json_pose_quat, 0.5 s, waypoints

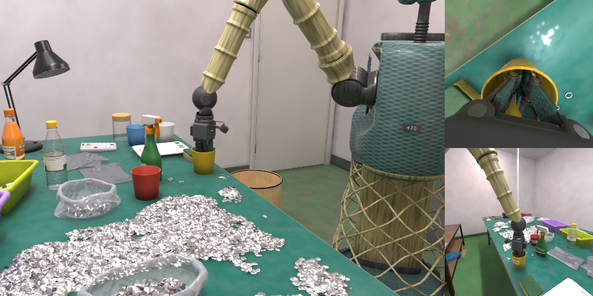R 418 -681 39, 0 -1 -100, 100 -5 0, 3. Camera 1705 -134 485, -90 -34 -27, -35 94 2
{"arm": {"position": [0.418, -0.681, 0.039], "rotation": [0.001, 0.723, 0.691, -0.004], "gripper": 0.003}}

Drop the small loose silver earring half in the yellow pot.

{"arm": {"position": [0.419, -0.681, 0.049], "gripper": 0.006}}
